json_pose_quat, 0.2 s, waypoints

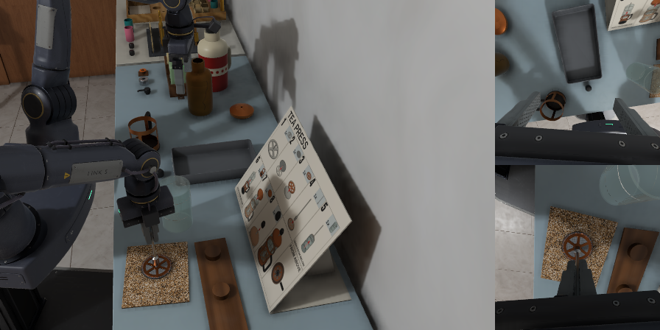R 408 -161 111, 0 0 -100, 88 47 0, 5. L 433 231 302, 0 0 -100, 0 -100 0, 110. Base. Camera 657 -877 912, -4 78 -63, 100 6 1
{"right": {"position": [0.408, -0.161, 0.111], "rotation": [0.002, 0.513, 0.858, 0.000], "gripper": 0.005}, "left": {"position": [0.433, 0.231, 0.302], "rotation": [0.000, -1.000, 0.000, 0.001], "gripper": 0.110}, "base": [0.000, 0.000, 0.000]}

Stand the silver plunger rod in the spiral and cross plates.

{"right": {"position": [0.408, -0.161, 0.104], "rotation": [0.002, 0.513, 0.859, 0.000], "gripper": 0.000}, "left": {"rotation": [0.000, -1.000, 0.000, 0.000]}}
